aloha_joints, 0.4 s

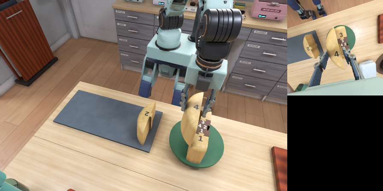R joints -33 30 -13 77 7 74 18, 530 235 253, 0 1 -100, -5 100 1, 55. Torso joints 384. Base. Camera 933 223 715, -62 -26 -74, -38 92 0
[-0.579, 0.518, -0.220, 1.341, 0.127, 1.294, 0.306, 0.40, 0.384, 0.000, 0.000, 0.000]

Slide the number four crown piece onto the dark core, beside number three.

[-0.578, 0.530, -0.217, 1.375, 0.130, 1.248, 0.303, 0.33, 0.384, 0.000, 0.000, 0.000]
